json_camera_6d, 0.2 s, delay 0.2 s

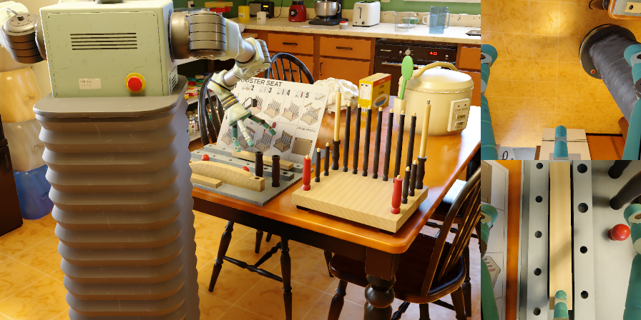R 49 -63 1852, 51 86 -4, -82 47 -33, 142, tips 0 -82 147, 71 41 147, -73 42 145. L -547 -400 1736, 2 93 36, 100 -1 -2, 142, tips 0 82 147, 71 -41 147, -71 -41 147. Base. Camera 712, -2 -93 -36
{"right": {"position": [0.049, -0.063, 1.852], "rotation": [0.267, -0.196, -0.944, -0.820, 0.469, -0.329], "gripper": 0.142, "thumb": [0.000, -0.082, 0.147], "index": [0.071, 0.041, 0.147], "middle": [-0.073, 0.042, 0.145]}, "left": {"position": [-0.547, -0.400, 1.736], "rotation": [0.018, -0.362, 0.932, 1.000, -0.012, -0.023], "gripper": 0.142, "thumb": [0.000, 0.082, 0.147], "index": [0.071, -0.041, 0.147], "middle": [-0.071, -0.041, 0.147]}, "base": [0.000, 0.000, 0.000]}

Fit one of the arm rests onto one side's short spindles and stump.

{"right": {"position": [0.048, -0.069, 1.849], "rotation": [0.266, -0.200, -0.943, -0.820, 0.468, -0.330], "gripper": 0.142, "thumb": [0.000, -0.082, 0.147], "index": [0.071, 0.041, 0.147], "middle": [-0.068, 0.039, 0.147]}, "left": {"position": [-0.547, -0.400, 1.736], "rotation": [0.018, -0.363, 0.932, 1.000, -0.011, -0.023], "gripper": 0.142, "thumb": [0.000, 0.082, 0.147], "index": [0.071, -0.041, 0.147], "middle": [-0.071, -0.041, 0.147]}, "base": [0.000, 0.000, 0.000]}
